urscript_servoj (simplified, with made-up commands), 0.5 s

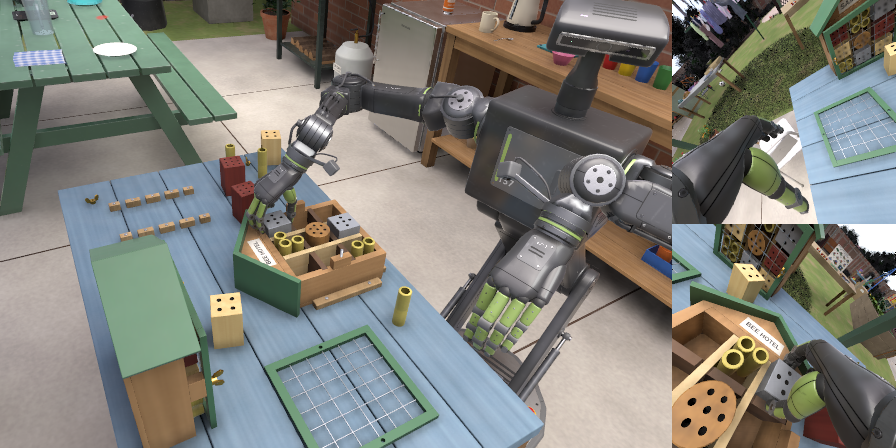R joints 51 78 -51 115 57 -69 49, 467 -383 94, -2 0 -100, 98 -18 -2, 54, tips 18 14 125, 21 81 125, 4 84 125, -10 40 66, -21 39 60. L joints 107 45 -84 109 -106 87 -116, 499 162 268, 0 0 -100, -100 0 0, 96, tips 15 12 123, 21 -106 124, 4 -106 125, -13 -107 122, -28 -104 102. Torso joints 360. Base. Camera 1025 323 771, -59 -55 -60, -72 69 8
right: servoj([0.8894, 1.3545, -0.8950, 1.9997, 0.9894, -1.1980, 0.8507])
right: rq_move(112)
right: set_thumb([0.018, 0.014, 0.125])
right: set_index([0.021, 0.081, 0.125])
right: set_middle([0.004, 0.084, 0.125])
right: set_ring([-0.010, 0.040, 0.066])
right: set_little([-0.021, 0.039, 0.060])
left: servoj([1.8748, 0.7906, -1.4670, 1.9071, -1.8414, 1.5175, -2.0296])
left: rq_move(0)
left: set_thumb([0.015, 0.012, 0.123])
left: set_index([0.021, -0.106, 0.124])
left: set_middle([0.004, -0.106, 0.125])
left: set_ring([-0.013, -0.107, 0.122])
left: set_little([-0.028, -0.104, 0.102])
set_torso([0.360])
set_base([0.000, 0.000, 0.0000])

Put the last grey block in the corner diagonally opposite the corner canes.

right: servoj([0.8967, 1.4785, -0.8477, 1.9547, 1.1499, -1.1415, 0.6903])
right: rq_move(110)
right: set_thumb([0.018, 0.009, 0.125])
right: set_index([0.021, 0.079, 0.124])
right: set_middle([0.003, 0.078, 0.125])
right: set_little([-0.022, 0.039, 0.059])
left: servoj([1.8767, 0.7916, -1.4660, 1.9113, -1.8405, 1.5198, -2.0270])
set_base([0.000, 0.000, 0.0003])
